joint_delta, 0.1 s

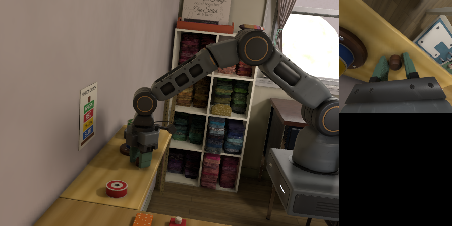R joints -8 49 79 0 51 -36, 603 75 16, 1 -1 -100, -70 72 -1, 37. Torso joints 503. Camera 478 1049 457, 5 -96 -28, -99 -8 9

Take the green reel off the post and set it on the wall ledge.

R501490500500509499536
